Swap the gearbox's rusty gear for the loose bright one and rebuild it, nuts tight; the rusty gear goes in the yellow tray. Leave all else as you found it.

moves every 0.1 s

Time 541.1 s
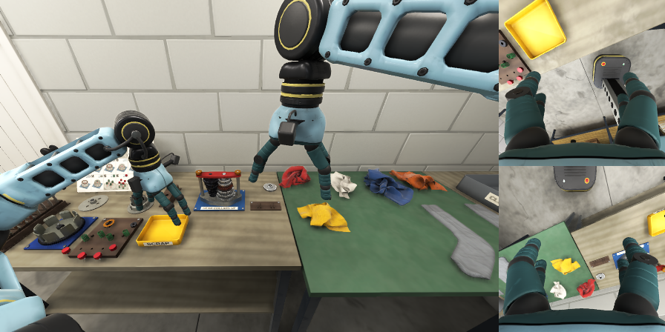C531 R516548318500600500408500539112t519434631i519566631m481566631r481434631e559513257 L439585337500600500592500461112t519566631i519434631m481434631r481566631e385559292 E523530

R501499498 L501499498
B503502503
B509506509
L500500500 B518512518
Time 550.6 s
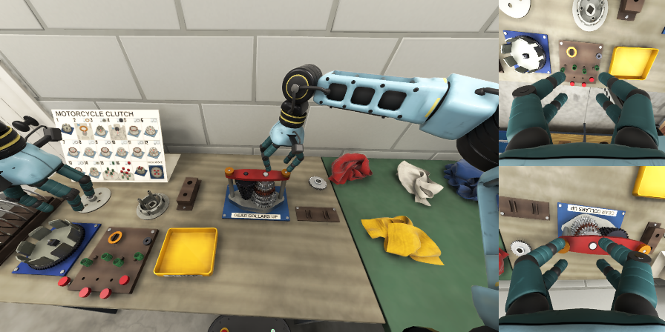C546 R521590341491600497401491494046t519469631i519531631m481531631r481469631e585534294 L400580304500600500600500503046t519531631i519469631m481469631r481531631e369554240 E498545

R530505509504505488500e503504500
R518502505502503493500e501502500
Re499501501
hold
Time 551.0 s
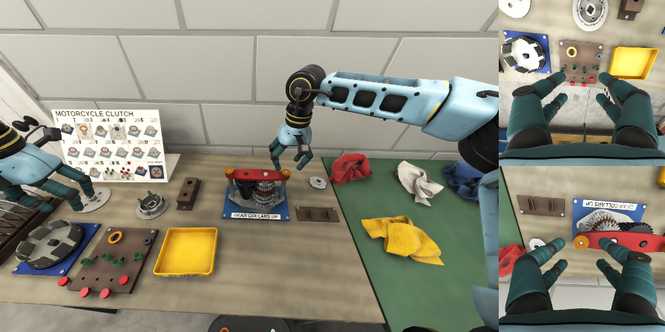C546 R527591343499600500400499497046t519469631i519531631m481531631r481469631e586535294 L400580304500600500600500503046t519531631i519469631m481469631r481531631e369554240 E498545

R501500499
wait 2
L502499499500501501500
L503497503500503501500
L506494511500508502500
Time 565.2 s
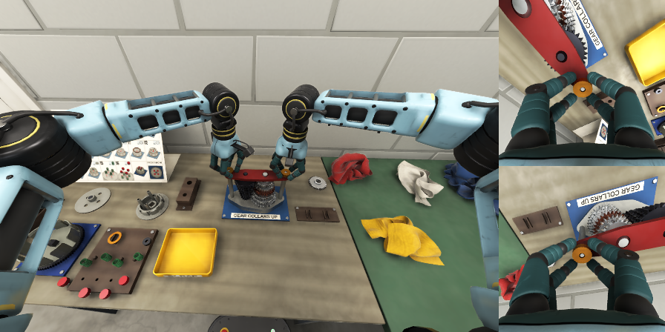C546 R527600342501600501404500527015t518485631i519516631m481515632r481485631e586537294 L481600344500600500439500421015t519515631i519484631m481485631r481516631e419544299 E498545

R499499499
hold
hold
Rt500505500i500495500m500494500r500505500 L500499499t500494500i500506500m500505500r500494500
R500499499500497501500 L500499499500497501500
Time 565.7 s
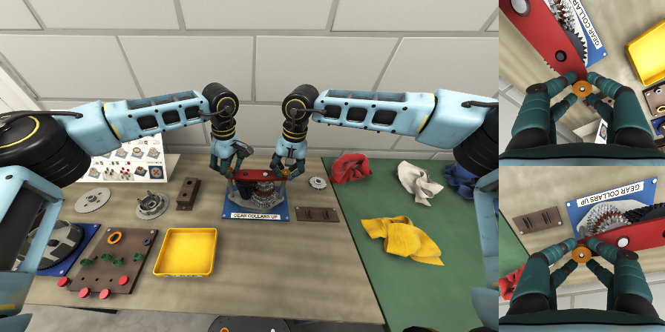C546 R526600342501600501404500527011t518487631i519514631m481513632r481487631e586537295 L481600344500600500439500421010t519513632i519487632m481486631r481513631e419544299 E498545

R500499499499478501500t500505500i500495500m500494500r500505500 L500499499500478500500t500494500i500506500m500505500r500494500
R500500499499455500500t500501500i500495500m500494500r500505500 L500499499500456500500t500500499m500505500r500494499
R499500499500438500500t500499500i500495500m500499500r500505500 L500500499500439500500t500498499m500501500r500498499
R499500499500431500500t500502499i500497498m500496498r500503498 L500500499500432500500t500494498i500507497m500506498r500493497e503493499
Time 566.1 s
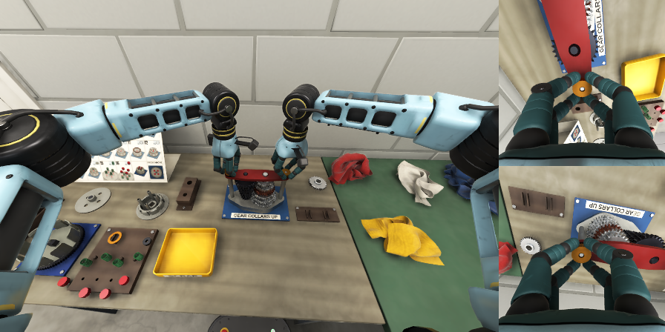C546 R526600342500600500402500478005t519489631i519510632m481509632r481490632e587538295 L481600344500600500483500401004t519511631i519491632m481490631r481509631e420543299 E498545

R500499499501429500500t500507497i500491495m500491495r500509495 L500499499501430500500t500489496i500513494m500511494r500488494
R500500499500428500500t500511495i500486492m500485492r500515492 L500499499501429500500t500488494i500516491m500515492r500484492
R500499499500427500500t500511495i500485492m500485492r500516492e499504502 L500499499501429500500t500490495i500515492
R500499499500427500500 L500498499500429500500t499490496m500513494
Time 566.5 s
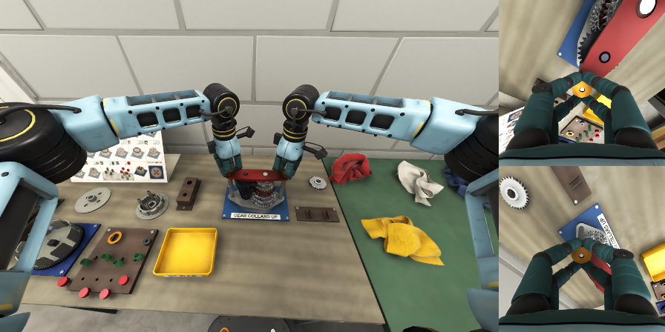C546 R526600342500600500450500413000t520493629i519509630m481505630r481493630e587541295 L481600344500600500560500420000t519507630i519493630m481493630r481507630e420541298 E498545

R500498499501428500500i500486493 L500498499500429500500
R500498499501428500500 L500498499501429500500e504491498
R500498499501428500500t499507497r500513494 L500498500501429500500
R500498500501428500500 L500498500501429500500
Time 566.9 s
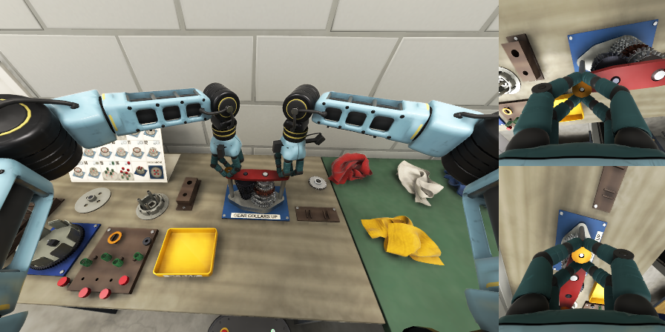C546 R526600342500600500530500405000t520493629i519509630m481505630r481493630e588543296 L481600344500600500599500489000t519506630i519493630m481493630r481507630e421538298 E498545

R500498500500428500500 L500498500501429500500
R499498500500428500500e498503502 L500498500501429500500
R499498500500428500500 L500498500500429500500
R499498500501427500500 L500498500500429499500e505489497
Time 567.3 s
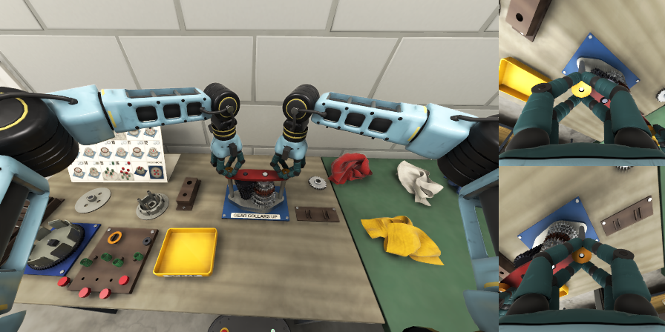C546 R526600342500600500591500458000t520494629i519509630m481505630r481493630e588545296 L481600345500600500576500565000t519506630i519492630m481492630r481506630e422536297 E498545

R499498500501427500500 L499498499501429499500
R499498500501427500500 L499498499501428500500
R499498500500428500500 L500498499500429500500
R499498499500428500500 L500498499500429500500
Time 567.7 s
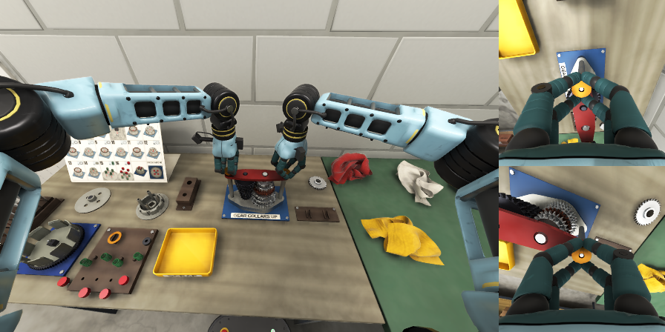C546 R527600342500600500592500539000t519494629i519509630m481505630r481493630e588546296 L481600345500600500505500600000t519506630i519492630m481492630r481506630e423532296 E498545

R499498499500428500500e499502501 L500498499500429500500
R499498499500428500500 L500498499500429500500
R499498499500428500500 L500498499500429500500e510488496
R499498499500428500500 L500498499501429500500
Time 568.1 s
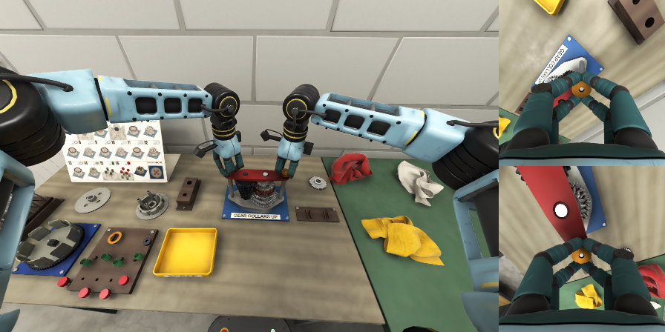C546 R527600342500600500534500594000t520494629i519508630m481505630r481493630e588547296 L481600344500600500430500572000t519506630i519492630m481492630r481506630e425528295 E498545

R499498499500427500500 L500498499501429500500
R499498499500427500500 L500498499501429500500
R499498499500427500500e499502501 L500498499500429499500
R499498499500432500500 L500498500500433499500
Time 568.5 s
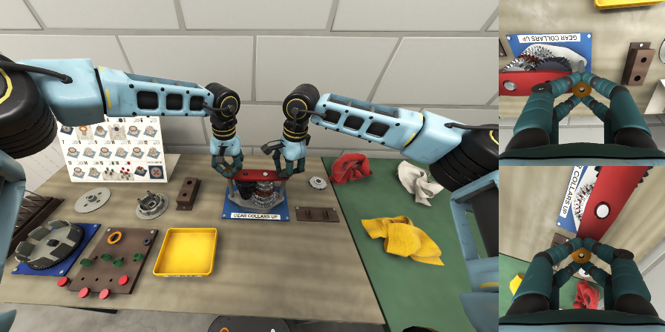C546 R527600342500600500453500588000t520494629i519508630m481505630r481493630e588549297 L481600344500600500400500498000t519506630i519492630m481493630r481506630e428524293 E498545

R499498499500451500500 L500498500500451500500
R499498498500473500500
hold
hold
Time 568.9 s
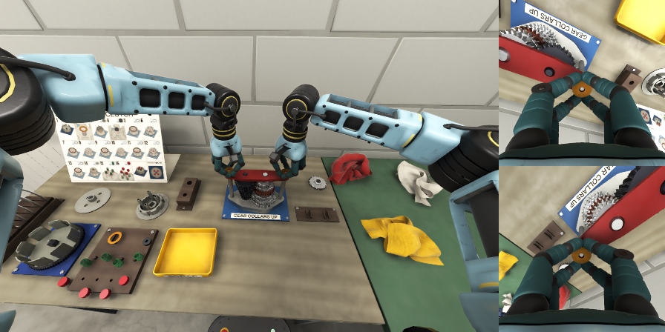C546 R526600342500600500427500568000t520494629i519508630m481505630r481493630e588549297 L481600344499600500406499466000t519506630i519493630m481493630r481506630e430522292 E498545

hold
hold
R499494499500508500500t499505497i500487494m500489494r500512494 L500494499501508499500t499492496i500513494m500512494r500488494
R499490499500517500500t499500500i500495498m500497498r500504498 L500490499501517499500t499499498i500505497m500504497r500496497
R499490498500536500500t499493501i500504500m500507500r500495500 L500490499501535500500t499506500i500496500m500495500r500505500
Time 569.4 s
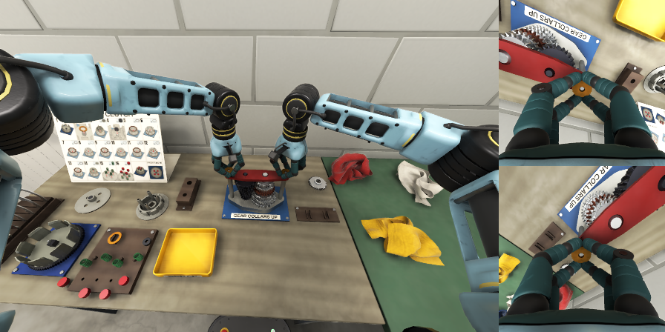C546 R526600342500600500432500573000t519492630i519508630m481505630r481492630e588549296 L481600344500600500404500472000t519507630i519492631m481493630r481508630e429522292 E498545

R500491498500552500500t499493501i500507501m500510501r500492501 L499491499500552500500t499508501i500493501m500492502r500508501
R500494497500564500500t499494500i500508501m500511501r500493500e498494500 L499493499500564500500t499508501i500493501m500490502r500507501
R499499499500569500500i500505501m500506502r500495501e498495500 L499499499500569500500m500494502
R499501500500570500500t500499500r500498500 L499501500500569500500t500502500m500498500r500502500
